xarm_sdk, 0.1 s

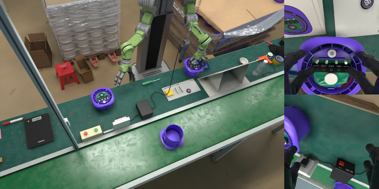R 421 -494 135, 41 -21 -89, -25 91 -32, 126, tips 18 -74 147, 18 74 147, -18 74 147, -18 -74 147. L 450 114 118, 11 -1 -99, -11 -99 0, 99, tips 18 57 146, 18 -58 146, -18 -40 147, -18 40 146. Base. Camera 1281 -817 1400, -47 27 -84, 38 92 8
right.set_servo_cartesian([421.1, -493.6, 135.1, -160.0, 18.7, -158.1])
right.set_gripper_position(850)
right.move_thumb(18.4, -73.9, 146.7)
right.move_index(18.4, 73.7, 146.7)
right.move_middle(-18.4, 73.7, 146.7)
right.move_ring(-18.4, -73.7, 146.7)
left.set_servo_cartesian([449.6, 114.2, 117.5, -179.8, -6.1, -6.1])
left.set_gripper_position(668)
left.move_thumb(18.2, 57.3, 146.5)
left.move_index(18.4, -57.8, 146.3)
left.move_middle(-18.4, -40.3, 146.7)
left.move_ring(-18.4, 40.1, 146.4)
base.move(0.0, 0.0, 0.0)

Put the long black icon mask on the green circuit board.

right.set_servo_cartesian([422.9, -493.4, 134.8, -160.1, 18.6, -158.1])
right.move_index(18.4, 73.6, 146.7)
right.move_ring(-18.4, -73.6, 146.7)
left.set_servo_cartesian([448.7, 114.9, 113.2, -179.8, -6.2, -6.1])
left.set_gripper_position(667)
left.move_thumb(18.2, 57.2, 146.5)
left.move_index(18.4, -57.3, 146.2)
left.move_middle(-18.4, -19.7, 144.0)
left.move_ring(-18.4, 20.4, 144.0)
base.move(0.1, 0.0, 0.0)
